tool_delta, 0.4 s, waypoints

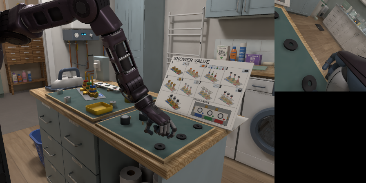R 76 329 621, 0 100 0, 91 0 -41, 30, tips 13 10 91, 13 69 91, 6 37 62, -8 33 55, -18 33 50. Base. Camera 372, 0 27 96, 100 0 0

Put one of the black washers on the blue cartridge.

R499501543500500500499t500500500i500499501m500500500r500500500l501499500 B500500500
